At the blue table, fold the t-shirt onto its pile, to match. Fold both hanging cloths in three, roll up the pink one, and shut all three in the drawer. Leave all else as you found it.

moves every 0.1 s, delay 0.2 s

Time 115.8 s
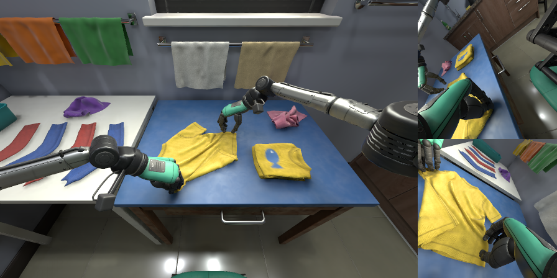C546 R523608367500600497404501529021t515529625i521565625m504565625r487565622l472568610e581544291 L472612304499600505401500486000t512449622i521454624m507441630r487453621l472451610e381551253 E500533

R500500500
hold
R499499498t500505500i500496500m500495500r500494500l501494500 Lt507476487i498513494m498518491r500497501l499497501
R496499496500502500500 Lt504501499i500492502m497499497r499484503l497484503
R493498493501503500500t500505500i500495500m500495500l500495500 Lt503531503i501471503m498482497r499468502l498470502
R491498490501504500500t501504499i500498500m500499500 Lt503542503i500462501m498477496r500467499l501470499
R490498488501504500500t501512496i499494498m500497499 Lt504540502i501471500m499481497r501479498l502481498
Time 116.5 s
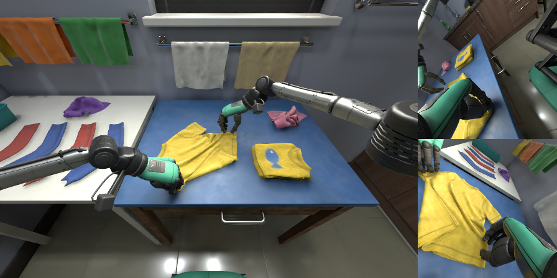C546 R523608367499600497405500530014t515533625i521562625m504561625r487561622l473563610e583543291 L472612304499600505401500486000t512449622i521452625m506441630r487448623l470446611e381551253 E500533

R490498487501505500500t500502500i500499500m500499500 Lt501520499i499485498m499488498r501490498l502491498
R489498487501505500500t500506498i500497499m500498499 L500499500t500506499i499495499l502494498
R490498488501504499500t501508497i500495499m500497499 Lm500497500
R491498490501504499500t500495501i500501500m500500501e504489498
R493498491501504500500i500503501m500501501e503490499 Ll500499500
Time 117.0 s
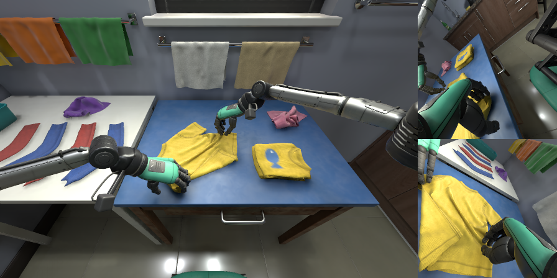C546 R518607361499600498407500538003t515540623i521557625m504558625r487559622l472561610e588540289 L472612304499600505401500486061t515492624i521416626m504415625r487415622l472415610e381551253 E500533

R495499493
R497500496
hold
hold
hold
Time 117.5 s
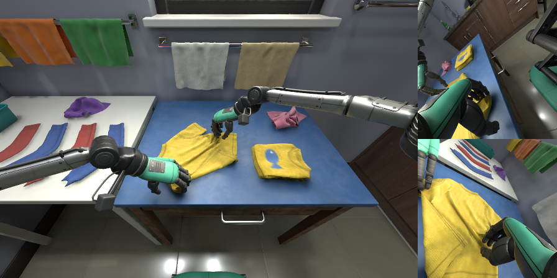C546 R514607357500600500409500542007t515536624i521558625m504558625r487559622l472561610e590537288 L472612304499600505401500486062t515492624i521415626m504415625r487414622l472412609e381551253 E500533

R499500499500501500500 L500490502500498500500
R498500498 L499481505499496500500
R498499498 L499477508499494500500
R498499499500501500500 L499480510499494500500
R498500499 L499484512500494500500
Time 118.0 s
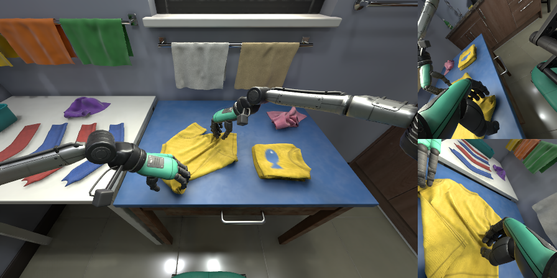C546 R514607357500600500410500543008t515535624i521558625m504558625r487559622l472561610e590537288 L472609305499600505401500484062t515492624i521415626m504415625r487414622l472412609e381550253 E500533

R498500499 L499489514499494500500
L499495516499494500500e503497508
R499499500 L499498519499493500500
R499500500 L498499524500493500500
L499500528499492500500
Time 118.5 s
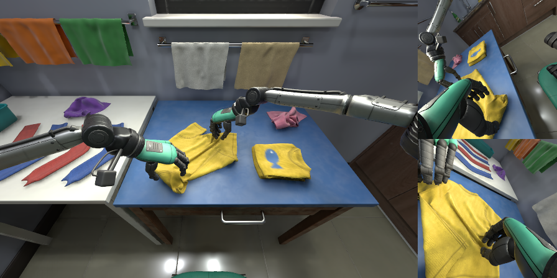C546 R513607357500600500410500544008t515535624i521558625m504558625r487559622l472561610e589537288 L472602311499600503404500473062t515492624i521415626m504415625r487414622l472412609e382548255 E500533

R499500500 L499500532499492500500
R499501500 L499500534500492500500
R499501500 L499499536500492500500
L499499536500492500500
R499500500 L499499536500492500500
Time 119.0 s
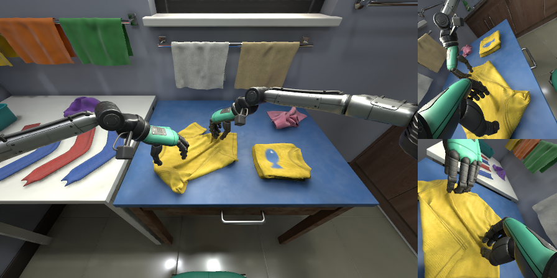C546 R512607357500600500410500544008t515535624i521558625m504558625r487559622l472561610e589537288 L471602327499600501409500459062t515492624i521415626m504415625r487414622l472412609e386549262 E500533

R499501500 L499500535500492500500e514499517
L500500533500493499500
R500501499 L500500531500494499500
R499501499 L500500526501494500500
R499501500 L500499522501495500500
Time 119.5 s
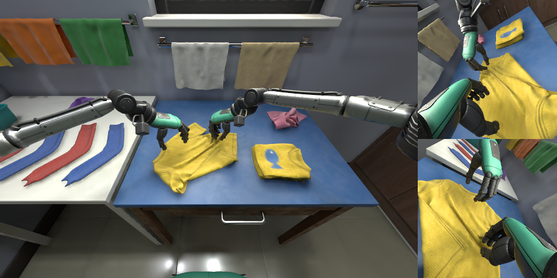C546 R512608357500600500410500544008t515535624i521558625m504558625r487559622l472561610e589537289 L470602345500600499415500448062t515492624i521415626m504415625r487414622l472412609e393550271 E500533

R499501500 L500500518501496500500
R499502499 L501502516501496500500
R499503499 L502505514501496500500
R499503499 L503507513500497500500
R499503500 L504509512500497501500
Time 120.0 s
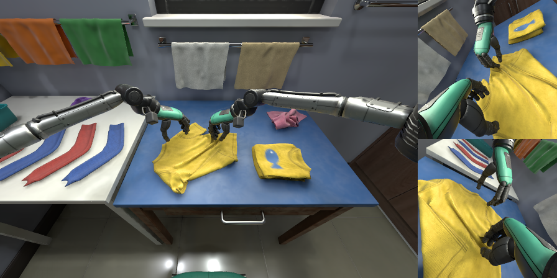C546 R512609357500600500410500544008t515535624i521558625m504558625r487559622l472561610e588538289 L471602356500600500419500441062t515492624i521415626m504415625r487414622l472412609e399552276 E500533

R499504500 L505511511500497501500
R500505500 L506512509
R500505499 L506513508501498500500
R499504500 L506513507
R499504500 L506513505
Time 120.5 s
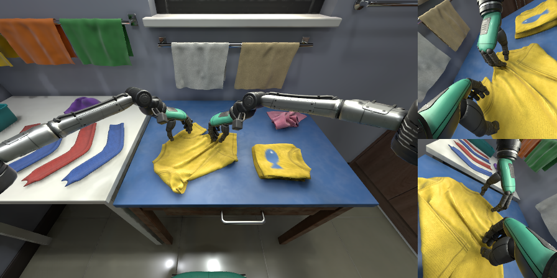C546 R511611357500600500410500544008t515535624i521558625m504558625r487559622l472561610e588539289 L473608361499600499422499437062t515492624i521415626m504415625r487414622l472412609e404554280 E500533

L504509502500499500500
hold
R500500499
hold
hold
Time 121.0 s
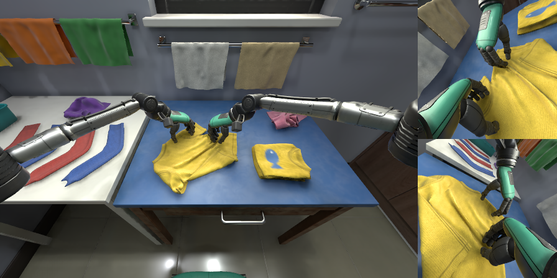C546 R511612357500600500410500544008t515535624i521558625m504558625r487559622l472561610e587540289 L475613363499600500423499436062t515492624i521415626m504415625r487414622l472412609e407556281 E500533

R500501500500502500500 L500501500
R499502499500504500500 L500503500e499498501
R499502498500505500500 L500504500
R499503497500506500500e500492500 L500505500
R499502498500507500500 L500505500
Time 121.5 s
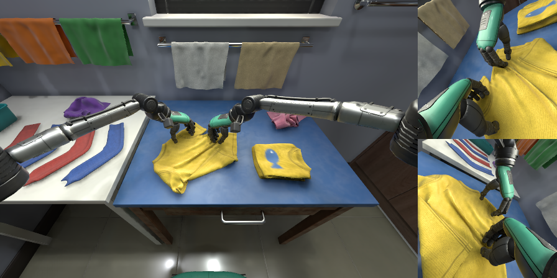C546 R511613356500600500412500547008t515535624i521558625m504558625r487559622l472561610e588539289 L475613363499600500423500436062t515492624i521415626m504415625r487414622l472412609e407555282 E500533

R498503497500507500500 L500505499
R498504497500506500500 L500506499
R499503499500505500500 L500505499
L500505499
hold
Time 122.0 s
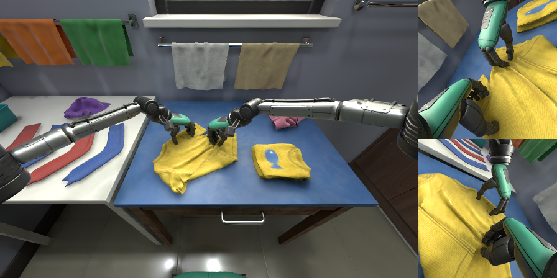C546 R510615355500600500417500556008t515535624i521558625m504558625r487559622l472561610e587536289 L475615364500600501423500436062t515492624i521415626m504415625r487414622l472412609e407556282 E500533

R500501500 Li501499500
Rm500501500
Lm500499501
Ri500501501
R501500500 Li500498500m501499501
R502500498500501500500
R503501495500503500500 Lm501498501
R503501492500504500500
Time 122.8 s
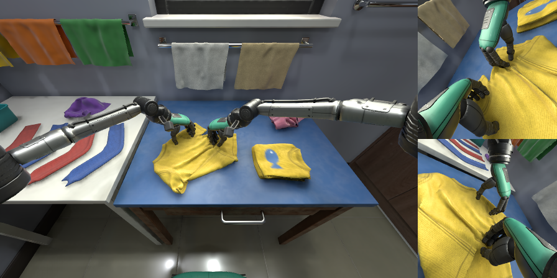C546 R510615355500600500418500558008t515535624i521559626m504559625r487559622l472561610e587535290 L475615364500600501423501436062t515492624i521415625m504415625r487414622l472412609e407556282 E500533

R504500491500504500500 Lt501500500m500498501
R505500490500504499500
R506500490500505499500i500500499
R506500489499506500500
R507500488499506500500
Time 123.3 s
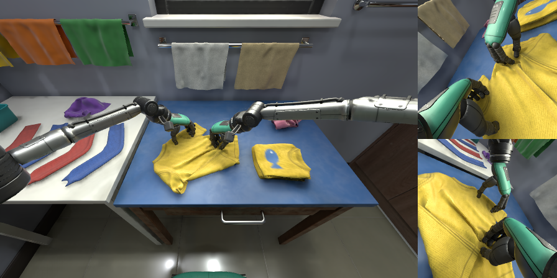C546 R512615351500600500423500563009t515535624i521559626m504559625r487559622l472561610e590532288 L475615364500600501423501436062t515492624i521414625m504415625r487414622l472412609e407556282 E500533

R507500487500506500500
R507500487500506500500r500498500l500498500e512498493
R506501487500506500500t500504499i500498500m500499500r500495500l500495500e512500493 Lt500499501
R506500488500506500500t501509497i500496499m500498499 Lm500497502
R507500488499505500500t501510497i500495499m500497499 Lm500497501
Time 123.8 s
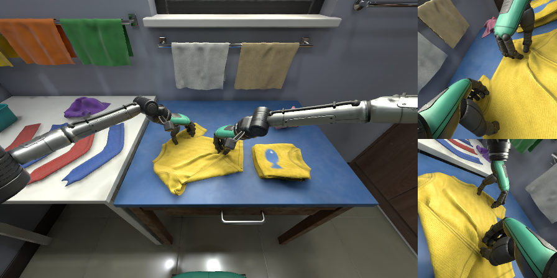C546 R516615344500600500430500571009t515535624i521559625m504559625r487558622l472560610e594527285 L475615364500600501423501436062t515492624i521414625m504415625r487414622l472412609e407556282 E500533

R507500488499505500500t501506498i500497499l501498499 Li500500499
R506500488500505500500t500502500r500499500 Lt500498500i500502500m500501500r500504500l500504500
R506500488500506500500t500500501i500499499l500499500 Lt501492499i500505500m500503499r500506500l500506500
R506501490500505499500t500498501i500499500r500499500 Lt501485498i500508500m500505499
R505500491500504499500t500497501r500499500l500499500 L499505499i500508500m500505500r500504500l500503500
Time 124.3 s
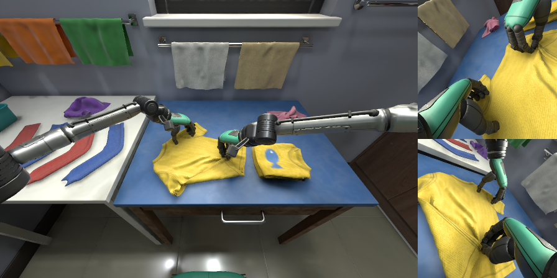C546 R519615338499600500437500578000t516543622i521557625m504556624r487554622l473555609e600528282 L475615364500600501423501436061t515491625i521415625m504415625r487416622l473415609e407556282 E500533

R504500492500504500500i500500501m500500501r500499500 Lt500492499i500507500m500506500r500506500l500505500
R503500493t500497501 Lt500498500i500506500m500506500r500507500l500507500
R502500496499502500500r500499500l500499500 Lt500501500r500507500l500507500
R501500499r500499500e498497501 Lt500502501m500503501l500505500
Rl500499500 Lm500502501r500503500l500503500
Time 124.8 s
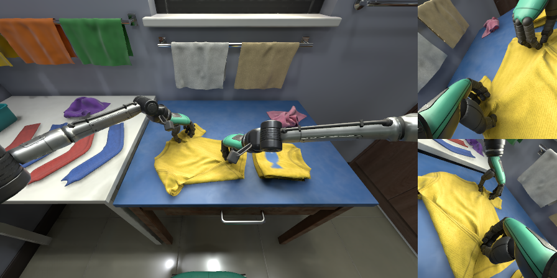C546 R521615334500600500443500582002t516539624i521557626m504556625r487553622l472555609e603530279 L475615364500600501423501436041t516479623i521422625m504423624r487426622l472424609e407556282 E500533

Rr500499500 Lr500502500l500502500
Li500503500m500502500r500503500l500502500
Lm500502500l500502500
R500498501 L498503499
R500494501500501500500 L498499500m500502500r500501500l500501500
R501490502500502500500 L499494501499498500500l500501500
R501487502500503500500 L500489503r500501500
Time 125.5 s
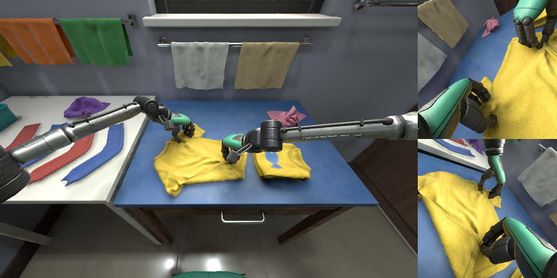C546 R521615334500600499443500582003t516539624i521557626m504556625r487551622l472553609e603529279 L475615364500600501423500436038t516479624i521426625m504427625r487432622l472429609e407556282 E500533

R501487502500503500500t499496501i500502500m500502500r500508500l500506500 L501486503500498500500i500501500r500501500l500501500
R501488501500502500500 L501487502t499502500i500498500m500496500r500492500l500492500
R501492501500502500500l500506500 L501490501500499500500t499507500i500492500m500491500r500486500l501489500
R501496501t500499500 L500495501t500511500i500488500m500487500r500484500l501487500
Rl500502500 Lr500489500l501492500
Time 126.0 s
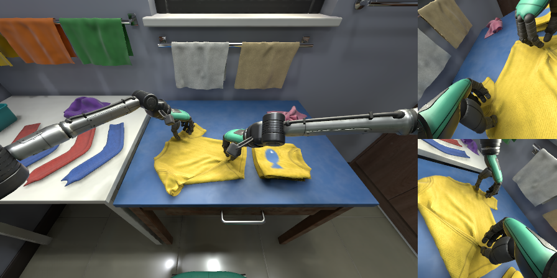C546 R522609334500600500447500585007t515536625i521558625m504558625r487557622l472558609e604527278 L475610364500600500425500434039t515481624i521427625m504427625r487431622l472429610e407554282 E500533

hold
Lt500502500l500497500
Ll499497500
hold
R502498502500503500500t500495500i500505500m500505500r500505500l500505500 L501500501500499501500t500493500i500506500m500505500r500506500l500505500
R505496505500508500500t500489500i500511500m500511500r500509500l500509500 L502499505500497501500t500488500i500512500m500511500r500511500l500511500
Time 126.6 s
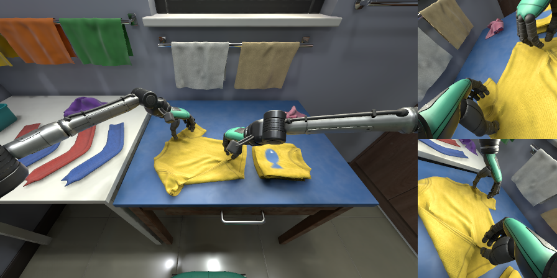C546 R522608335500600500448500585008t515535625i521558625m504558625r487559622l472561609e604526277 L475609365500600500425500434062t515492624i521415625m504415625r487414622l473413610e407554282 E500533

R508494508500513500500t500489500i500511500m500511500r500509500l500510500 L503497507500496500500t500489500i500511500m500512500r500511500l500510499
R509495509500514500500r500507500l500507500e498497501 L503497508500496500500t500492499i500504500m500502500r500505500l500504499
R509495509500514500500 L503498508501496500500t500501500i500501500m500501500r500502500
R508496509500514500500 L503498507501496500500t500500499i500501500r500502500l500501500
R507497508500514500500 L502499507500496500500t501487497i499508499m500506499
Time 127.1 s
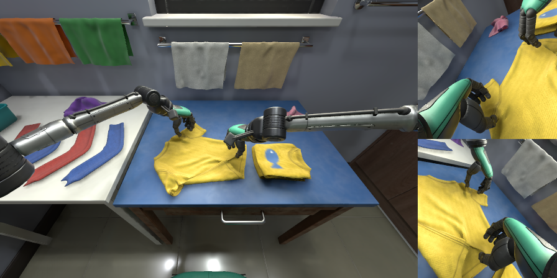C546 R525606338500600500463500593031t515524625i521570625m504570625r487570622l472572609e604526277 L477609367500600499429499430039t515479624i521426625m504424625r487425622l473423609e409553284 E500533

R507497508500513499500 L502498507500497500500t500499500i500501500m500502500
R507497508500513499500 L503499506500497500500t500496500i500502500m500501500
R507498507500513500500 L502499506501496500500t499506502i500497501
R507499507500512500500 L502500506500496500500
R506499507500512500500 L502499505500497500500
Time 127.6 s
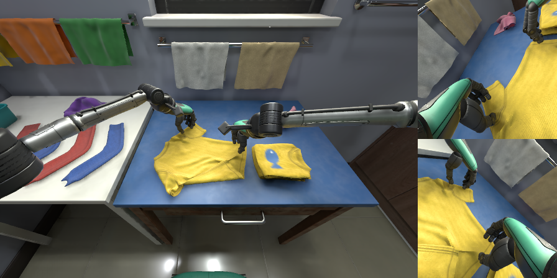C546 R529605342500600499486501599032t515523625i521570625m504570625r487571622l472573609e603526278 L478608371500600500433500425032t515475624i521429625m504427625r487427622l472425609e412553285 E500533

R506499506500512500500e495499504 L502499505500497500500t500501500
R505500505500511500500e494496504 L502500504500497500500
R505500505500511499500e493498505 L502500504500497500500
R505500506500511499500 L502500504501497500500
R505502505500511500500 L502501504501497500500
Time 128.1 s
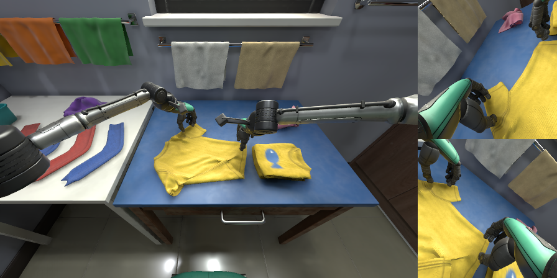C546 R532604345499600499505501600032t515523625i521570625m504570625r487571622l472573609e601526280 L479608373500600500437499422036t515479625i521428626m504427625r487427622l472425609e415553287 E500533

R504502505500511500500 L502501503500498500500
R504504504500510500500 L502501503500498500500
R503505504500510500500 L501502503500497500500
R504506504501510500500 L501503503500497500500
R503506503500509500500 L501503502500498500500
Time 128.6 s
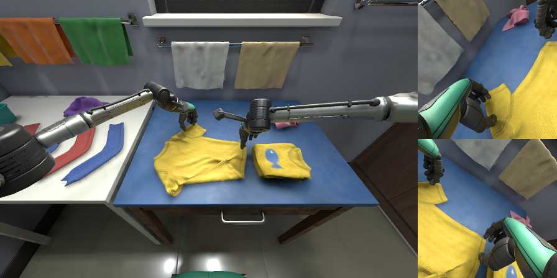C546 R535606348499600500526501597032t515523625i521570625m504570625r487571622l472573609e598527283 L480608376500600500441500419036t515479624i521428626m504427625r487427622l472425609e417553288 E500533

R503507503500509500500 L501503502500498500500
R502508503500509500500 L501503502500498500500
R502506502500507499500 L501503501500498500500
R501503501
R500500500500501500500
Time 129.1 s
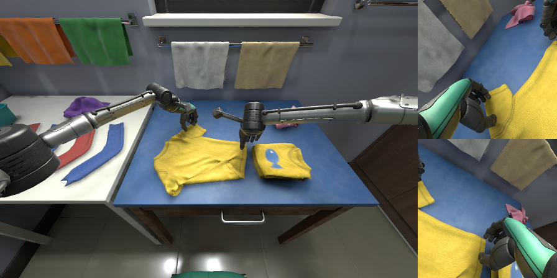C546 R536609350499600500541500591032t515523625i521570625m504570625r487571622l472573609e595529285 L480610377500600500445500417036t515479624i521428626m504427625r487427622l472425609e418553288 E500533

hold
hold
R500502500500499500500e499497500 L500501501500501500500
R499504500500498500500 L500503501500502500500
R499505500501497501500 L500504501500503500500
R498507500501496501500 L501505501500503500500
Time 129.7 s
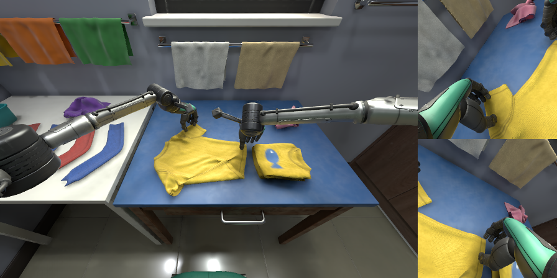C546 R536610350500600500542500591032t515523625i521570625m504570625r487571622l472573609e594530286 L480611377500600500445500417036t515479624i521428626m504427625r487427622l472425609e419554288 E500533

R499507500501496501500 L501505502500503500500
R498507500500496501500 L500506502500504500500
R498507500500496501500 L499506502500504500500
R498506500501496501500 L500506502500503500500
R499506500501496501500 L501505501500503500500
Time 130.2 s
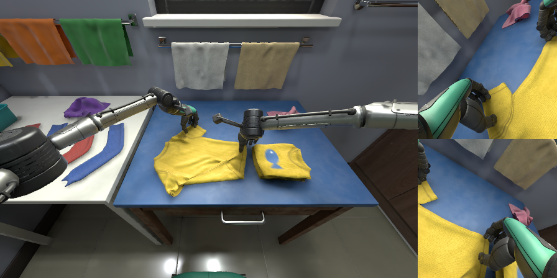C546 R536614350498600501537500593032t515523625i521570625m504570625r487571622l472573609e594531285 L480614378500600500440500420036t515479624i521428626m504427625r487427622l472425609e421555289 E500533

R499505500500497501500 L500504501
L500504500m500500501
hold
hold
R499503501t500506500i500495500m500496501r500494500l500495500 L499504500t500495500i501505500m500505500r500506500l500506500
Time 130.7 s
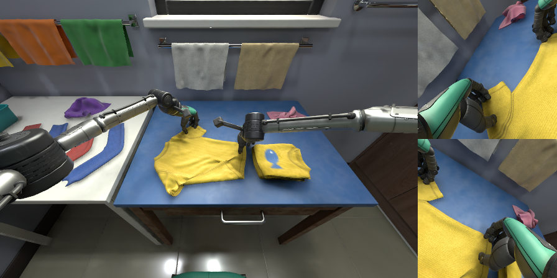C546 R535616351497600501531500595032t515523624i521570625m504570625r487571622l472573609e595532286 L481615379500600500437500422036t515479624i521429625m504428625r487427622l472425609e423557290 E500533

R499503503
R499504504t501506500i500495500m500496500r500494500l500495500 L499504501t500495500i500506500m500505500r500506500l500505500
R499504503t501505500i500495500m500495500r500494500l500495500 Lt500495500i500506500m500505500r500506500l500505500
R498504503t501505500i500495500m500496500r500494500l500495500 Lt500495500i500506500m500505500r500506500l500505500
R498504504t501505500i500495500m500496501r500494500l501495500 Lt500495500i500506500m500505500r500506500l500505500
R498504504t501506500i500494500m500496501r500494500l501495500 L499504501t500495500i500506500m500505500r500506500l500505500
